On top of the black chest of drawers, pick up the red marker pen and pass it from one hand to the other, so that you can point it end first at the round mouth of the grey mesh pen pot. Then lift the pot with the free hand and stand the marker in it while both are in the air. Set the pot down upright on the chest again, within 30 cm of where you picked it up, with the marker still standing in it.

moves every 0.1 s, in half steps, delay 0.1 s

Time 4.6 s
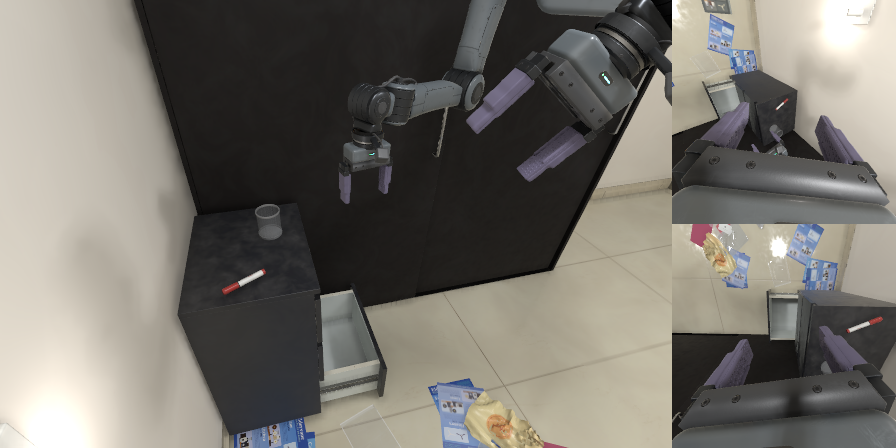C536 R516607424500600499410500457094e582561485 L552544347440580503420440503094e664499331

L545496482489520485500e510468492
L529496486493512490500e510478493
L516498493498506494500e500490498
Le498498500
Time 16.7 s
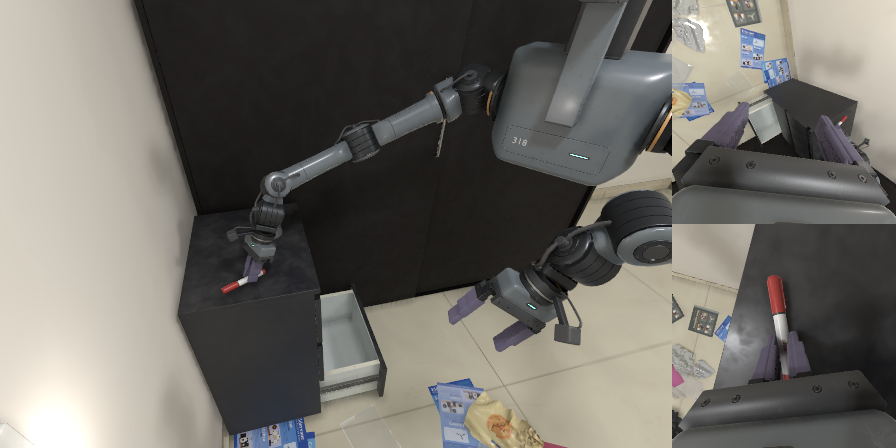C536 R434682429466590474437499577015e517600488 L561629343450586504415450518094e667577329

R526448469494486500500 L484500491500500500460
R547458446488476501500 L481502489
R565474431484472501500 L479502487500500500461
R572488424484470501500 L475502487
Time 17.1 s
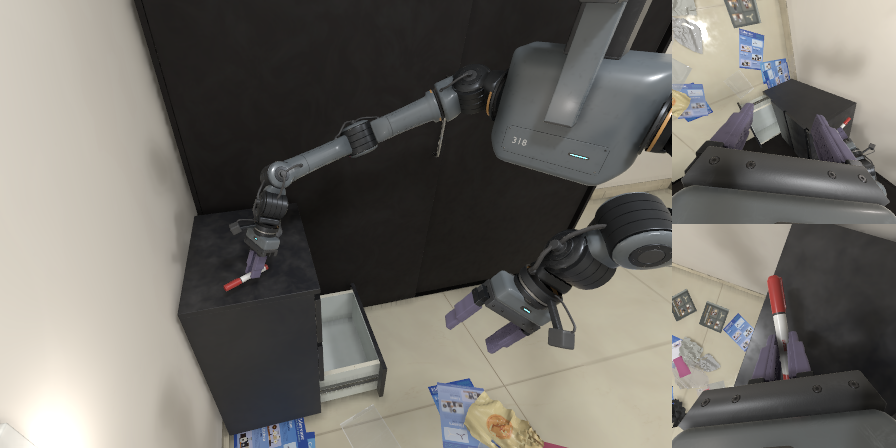C536 R439672422469589467429501570015e516599495 L557629341450586504415450518075e664577329

R570492424482468503500 L473502485
R570490424480468505500 L469502484
R570490424480470505500e514524507 L467502482
R570492424480470507500e516528499 L467502482
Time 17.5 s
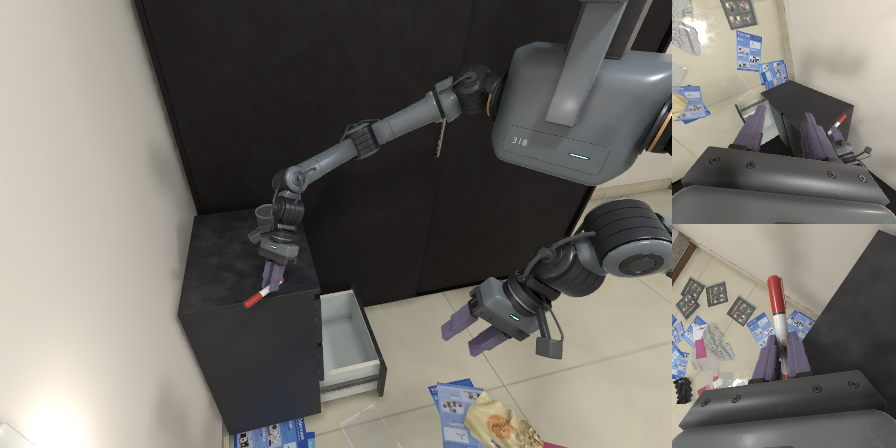C536 R455669406477583449414507551015e518603499 L551630338450586504415450518050e659576330

R570490424480470509500 L467502480500498498500
R570490424478472509500 L467502482
R570490424478472509500 L467502484
R570490426479474511500 L469502484
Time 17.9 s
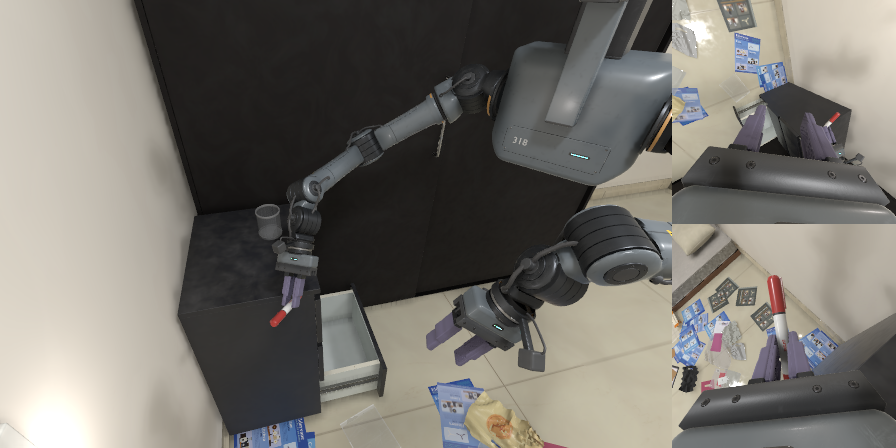C536 R471667389485572433405508529015e522608498 L544630334451587504415451517050e651574333

R572490426479474511500 L471502483
R570488428477474511500 L473504485
R570488426477476513500 L475506489
R570490428477476513500 L478508491
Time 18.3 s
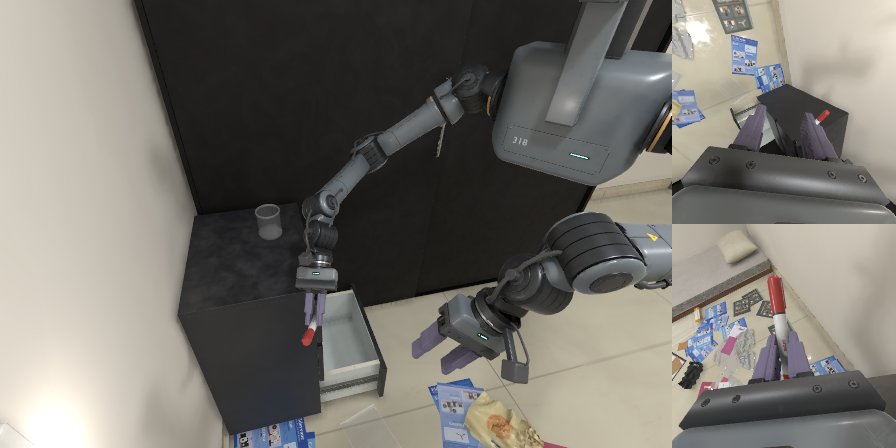C536 R487665372495559419400503508015e525613494 L537631330451587504415451517050e644573336

R572488428475478513500 L480510491
R570488428475478515500e524526463 L480512495
R569490430477480515500 L484514497
R565488435477482513500 L488514497
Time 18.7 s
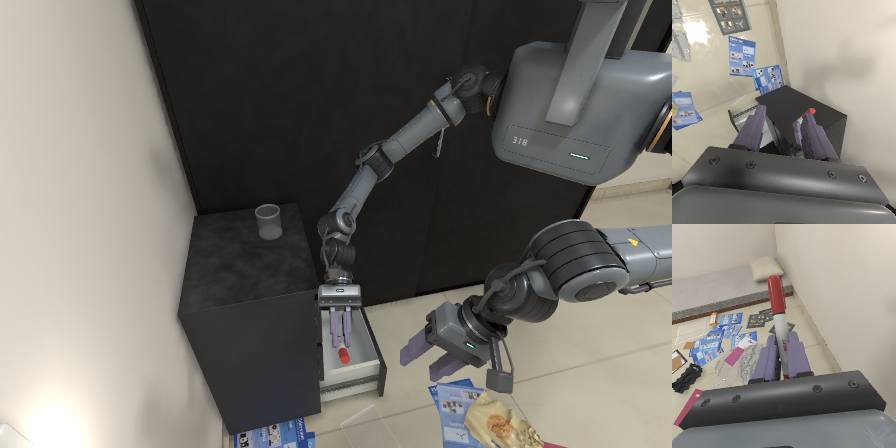C536 R503662356505543410401491491015e529618487 L533633329451587504415451517050e639573339

R555488445479486513500 L490512497
R548492454483488511500 L490512501
R536494464486490507500 L494512502
R527496473490494507500 L496510500
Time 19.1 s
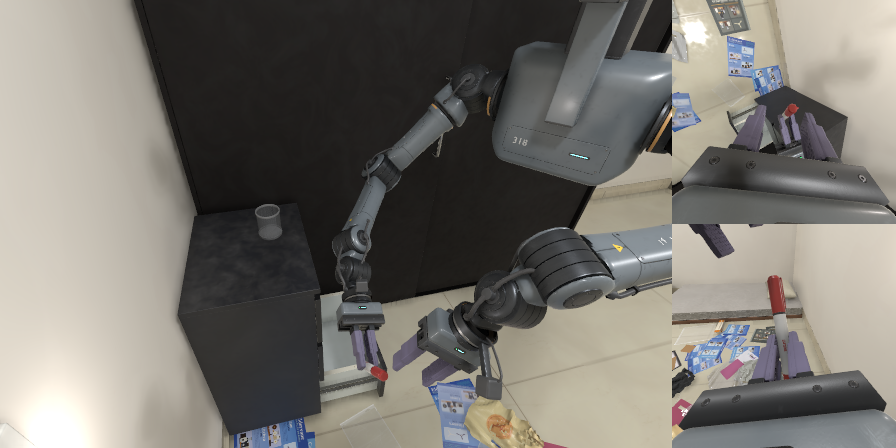C536 R516660343512529405404479482015e533621478 L530636328451587504415451517050e636573341

R513496485494498504500
L498502500
hold
hold
